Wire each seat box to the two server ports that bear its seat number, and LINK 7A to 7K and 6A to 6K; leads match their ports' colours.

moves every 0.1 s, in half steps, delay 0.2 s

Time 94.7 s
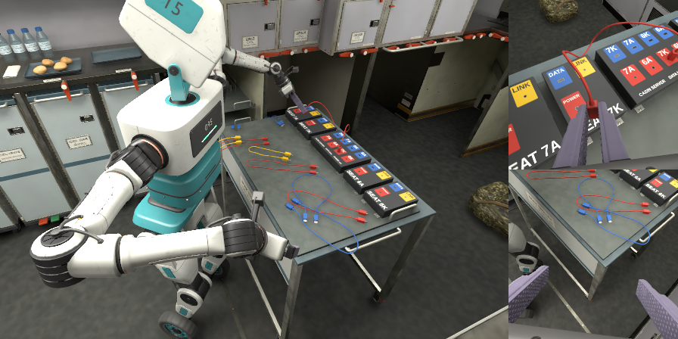C540 R513665375528578556590500456128e420612327 L569696602567573485494485401015e457619593

L520532511513504475500
L510532502508502488500
L503520501
hold
hold
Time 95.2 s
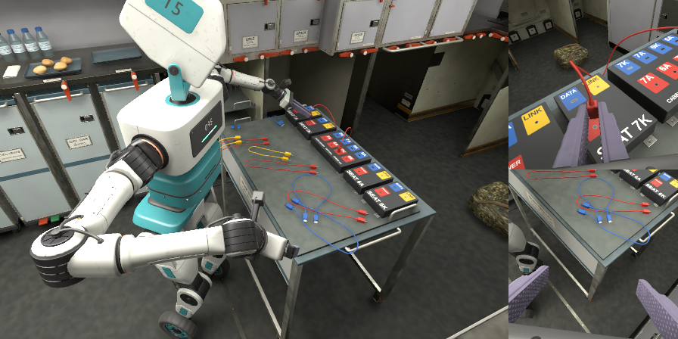C540 R513665375528578556590500456128e420612327 L576704605583554489487500401015e452641591

hold
hold
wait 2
L499512503499502498500
L500524504498502496500
L499524503
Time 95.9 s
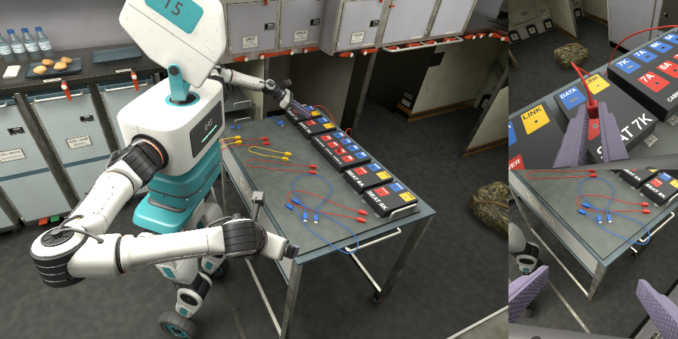C540 R513665375528578556590500456128e420612327 L576704605583554489487500401015e452641591

L498518501
L500512500
L500510500
L500514500
L497520499501500502500
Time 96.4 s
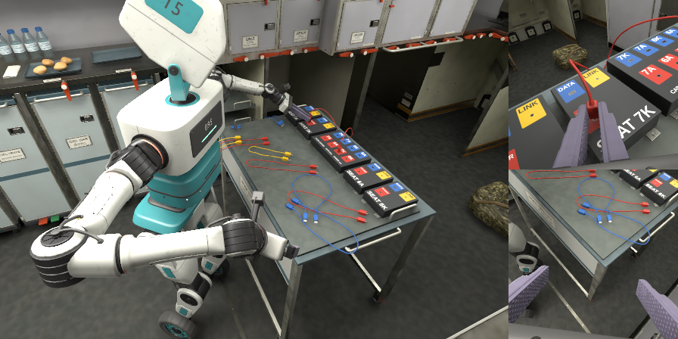C540 R513665375528578556590500456128e420612327 L576710606584553488486500401015e453647590

L497516499
L497514499500502504500
hold
hold
L496532500501500506500
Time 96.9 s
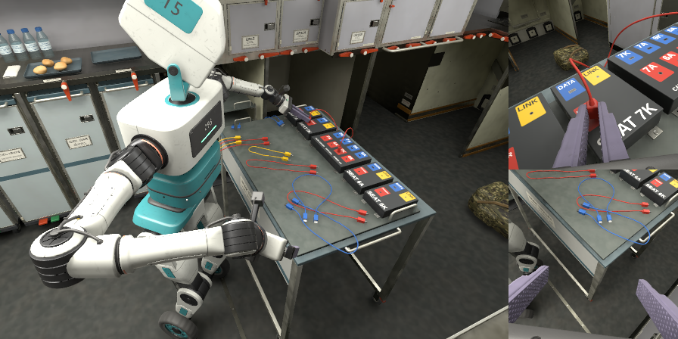C540 R513665375528578556590500456128e420612327 L576711606584552489487500401015e453649590

L494550501500500511500
L492556501501500513500
L490570502500502515500
L488572503500502515500
L488564503
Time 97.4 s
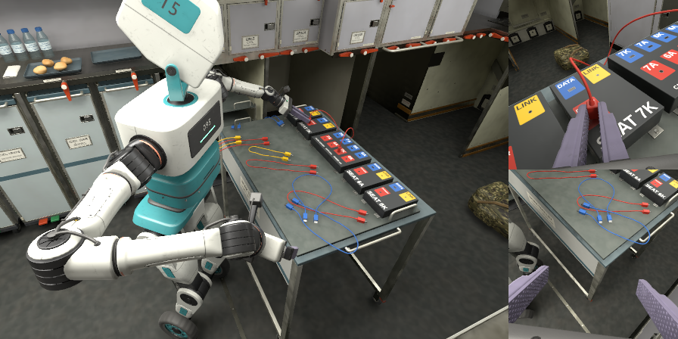C540 R512665374528577557590500456128e420612327 L576712606585552489487501401015e454650589

L492540501501502513500
L494518501501500506500
L497500499500500504500
L499488498500502500500
L499488498500502500500
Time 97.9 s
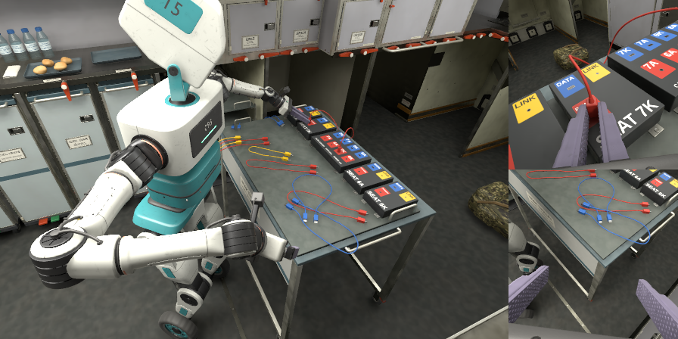C540 R513665375528578556590500456128e420612327 L576713606584552489487500401015e453650589

L499494498500500500500
hold
L497496499
hold
hold
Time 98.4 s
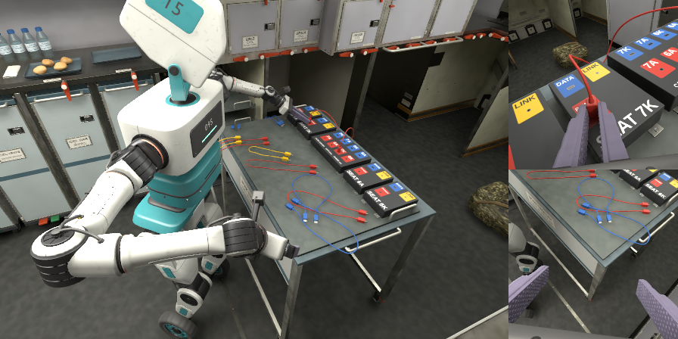C540 R514664375528578556590500456128e420612327 L576713606584554489487500401015e454649590

L497496499500500500511
hold
hold
hold
L498500501
hold
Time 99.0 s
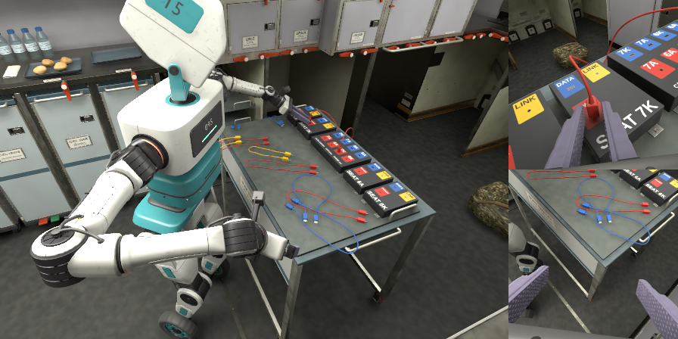C540 R513664375528578556590500456128e420612327 L576713606584553489487500401026e453648590

L488490503
L467472504
L458446508499498498500
L465416509498494494500
L497408523496482486500
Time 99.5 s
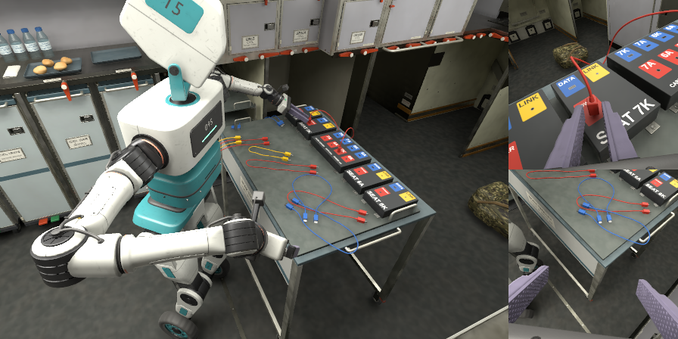C540 R513665375528578556590500456128e420612327 L572710606584553489487500401026e450646590

L540418548493468479500
L563438575490460476500
L562460597490458476500
L547476613490456478500
L531486622490456482500
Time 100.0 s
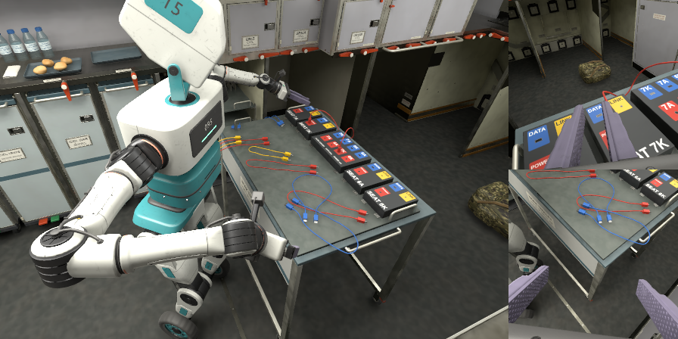C540 R513665375528578556590500456128e420612327 L575689617591541506508495400026e446637591

L510494624487454484500
L489498625485448485500
L468500623483444486500
L451502617480442489500
L440502607475444493500
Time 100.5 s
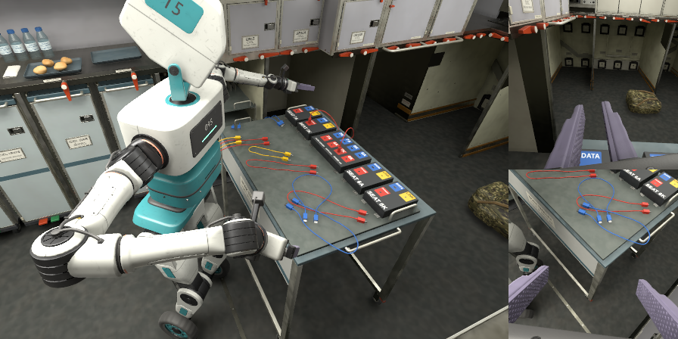C540 R513665375528578556590500456128e420612327 L581684650587528541547479414026e458640592

L434502590474448496500
L433502571473452499500
L436504554472456501500e523450497
L440502537472460501500
L441502524470464502500
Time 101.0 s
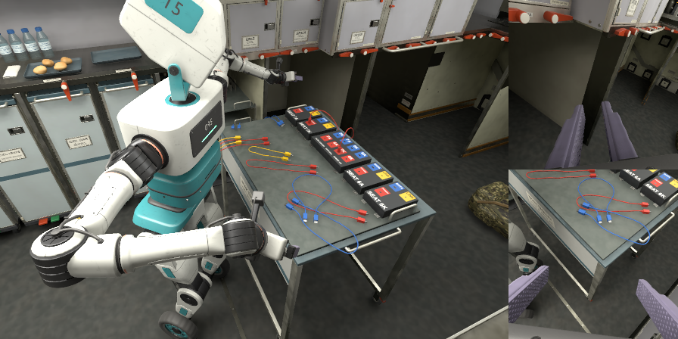C540 R513665375528578556590500456128e420612327 L565684676560537571579460454026e467625594

L440502513469466503500
L444500501467468504500
L444502483459468505500e492480497
L442502462448466505500e487492499
L449508433439468505500
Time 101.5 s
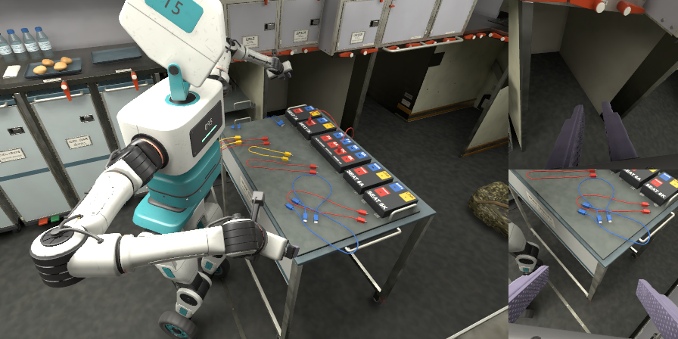C540 R513665375528578556590500456128e420612327 L549684682534559573589455495026e470614593

L459514406431472506500
L473518388430478504500
L490522376435486500500
L502526375441492500500
L511530375446496497500
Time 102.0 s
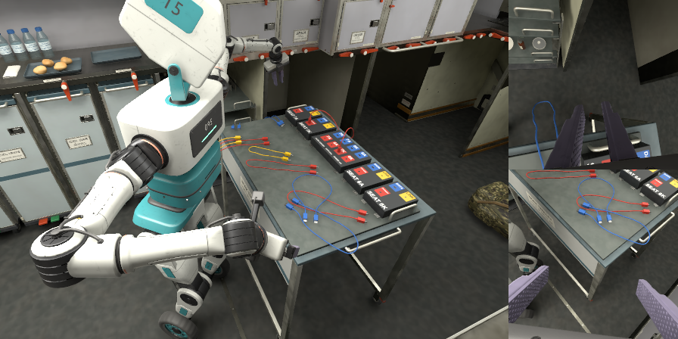C540 R513665375528578556590500456128e420612327 L536687662515593535586471542026e468614593

L514538378450500496500
L517548384447504493500
L513560405448506492500
L508574442457506492500
L505572472471506493500
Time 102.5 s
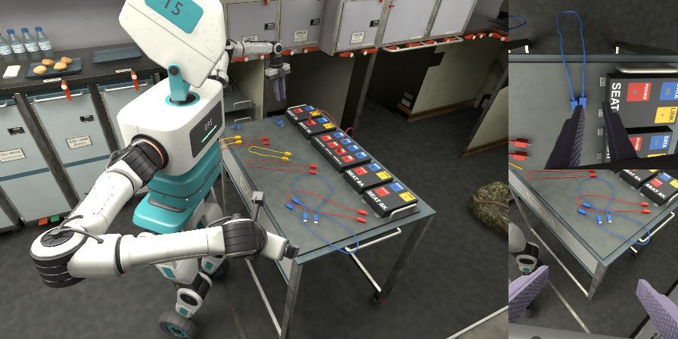C540 R513665375528578556590500456128e420612327 L539696628518597485584492553026e468619593

L502558490
L500538500497500499500
L498518501
hold
hold
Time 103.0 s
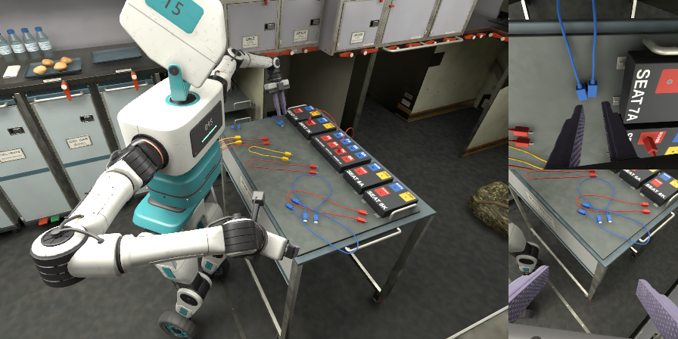C540 R513665375528578556590500456128e420612327 L541712620522590463586500551026e477628593

hold
L500506509500506500510
L496516517496512502500
L502512519498514501500
L508500514502510499500
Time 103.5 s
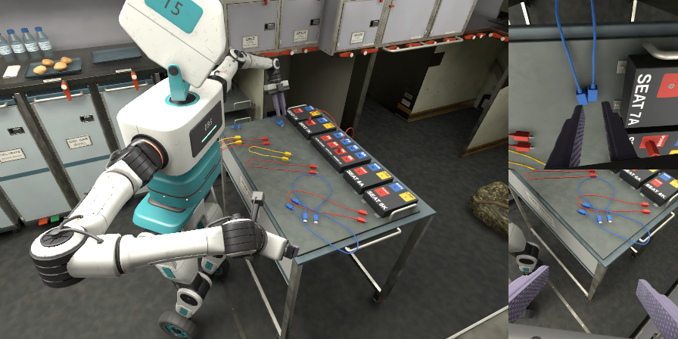C540 R513665375528578556590500456128e420612327 L540714621521590462588500548026e479628592

L501500506
L498504505502502499500
hold
hold
hold
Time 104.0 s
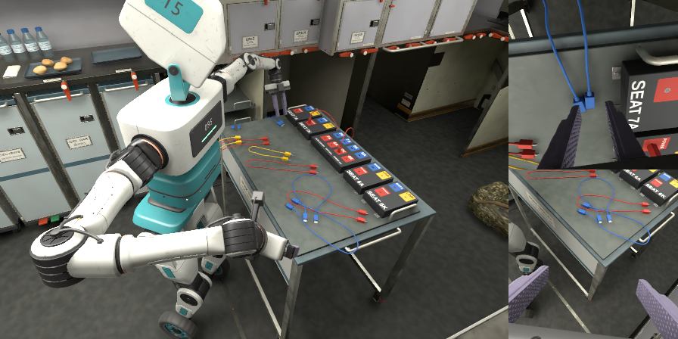C540 R513665375528578556590500456128e420612327 L541715624519590461591499542036e491631589

hold
L499508498
L499514494
L499516494
L499516494501500502500
L501516493
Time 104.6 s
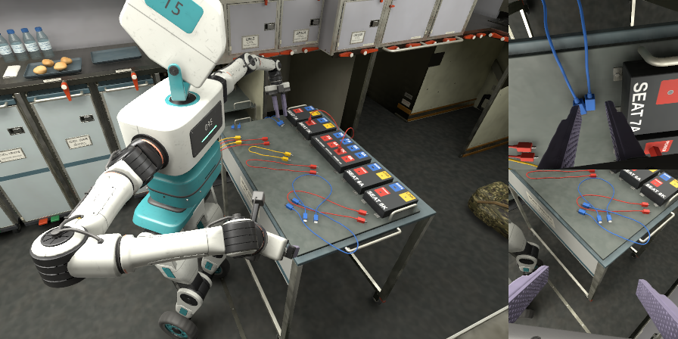C540 R513665375528578556590500456128e420612327 L541717623519590461591499542036e491631589

L500516491
L499516492
L499514494
hold
L500502500
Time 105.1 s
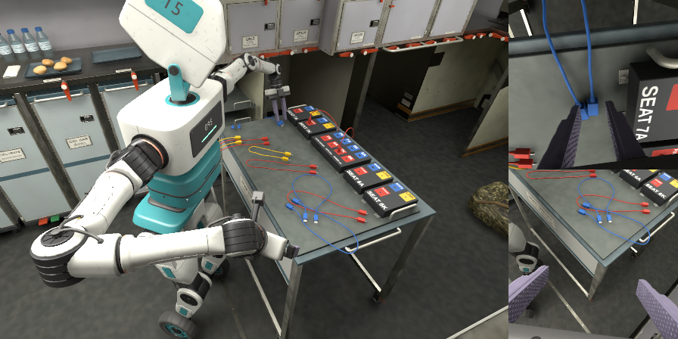C540 R513665375528578556590500456128e420612327 L541722621518590461591500542036e490631589

hold
hold
hold
L501504497
L501506497
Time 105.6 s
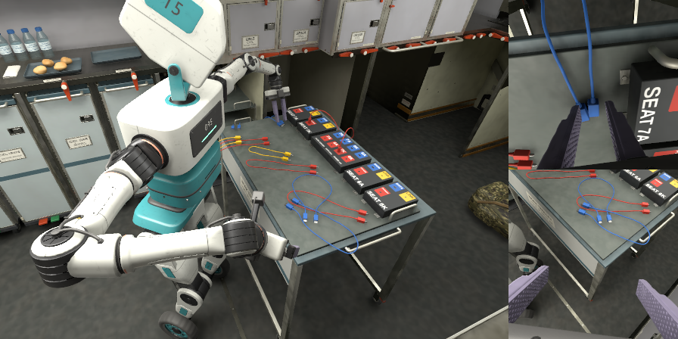C540 R513665375528578556590500456128e420612327 L541722621518590461591500542036e490631589

L500508496
L500512496
hold
hold
hold
